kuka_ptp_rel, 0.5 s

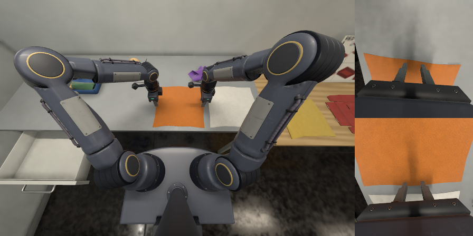R joints -16 35 -9 105 -21 46 -66, 451 -156 884, 0 0 -100, 100 0 0, 36. L joints 12 41 34 103 -49 60 -40, 452 126 890, 0 0 -100, 100 0 0, 36. Torso joints 495. Base. Head 0 63. Camera 36 0 1488, 45 0 -89, 0 -100 0

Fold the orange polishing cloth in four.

R: PTP_REL {A1 0.55, A2 2.47, A3 -0.75, A4 0.62, A5 -0.28, A6 -3.32, A7 0.06}
L: PTP_REL {A1 -0.59, A2 2.95, A3 -2.15, A4 0.38, A5 -2.58, A6 -3.00, A7 1.78}
L: GRIP(36.1)
